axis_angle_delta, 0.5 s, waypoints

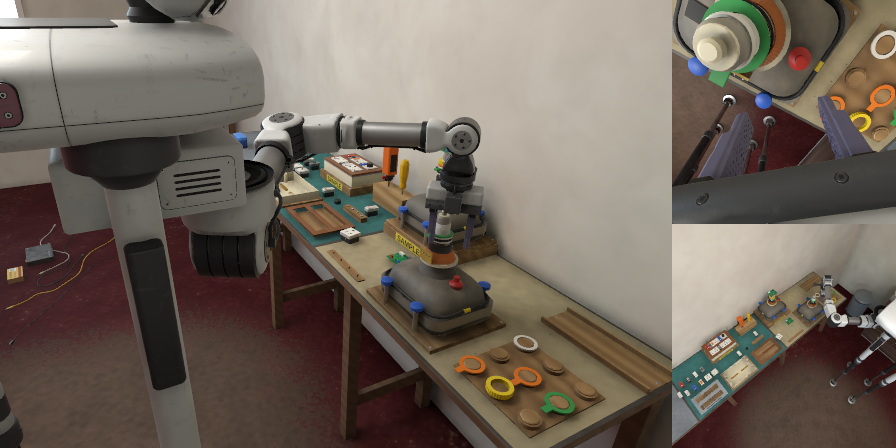R 719 68 1010, -1 -1 -100, 71 -71 0, 62. Base. Camera 92 -627 1470, 41 80 -43, 89 -45 2

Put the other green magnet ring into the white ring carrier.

position: -3.7 -12.1 -4.4; rotation: -0.78 0.60 -0.19 0.2
base: 0.0 0.0 0.0
